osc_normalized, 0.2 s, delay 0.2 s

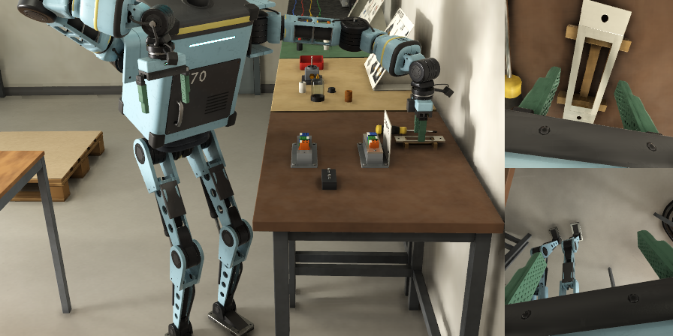R 381 -322 278, 0 0 -100, 0 -100 0, 110. L 581 480 38, -1 1 -100, 72 -69 -1, 66. Base. Camera 1717 -1111 758, -72 57 -40, 63 77 -3

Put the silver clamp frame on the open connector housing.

[0.000, 0.000, 0.000, 0.000, 0.000, 0.000, -1.00, 0.000, 0.000, 0.000, 0.000, 0.000, 0.000, -0.20, 0.000, 0.000, 0.000]
